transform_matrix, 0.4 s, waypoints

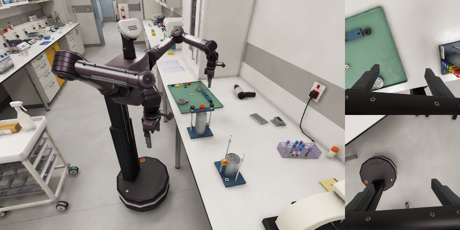R 325 -376 314, 0 0 -100, 0 -100 0, 110. L 525 329 283, 0 0 -100, 12 -99 0, 87. Base. Camera 577 -956 901, -21 78 -59, 97 26 -1
right matrix: 1.000 0.000 -0.004 0.325 0.000 -1.000 -0.001 -0.376 -0.004 0.001 -1.000 0.314; gripper: 0.110
left matrix: 0.993 0.117 0.000 0.525 0.117 -0.993 -0.002 0.329 0.000 0.002 -1.000 0.283; gripper: 0.087
base: 0.000 0.000 0.000

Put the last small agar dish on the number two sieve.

right matrix: 1.000 0.000 -0.002 0.323 0.000 -1.000 0.000 -0.376 -0.002 0.000 -1.000 0.315
left matrix: 0.993 0.116 0.002 0.523 0.116 -0.993 -0.002 0.329 0.002 0.002 -1.000 0.283
base: -0.069 0.076 0.221
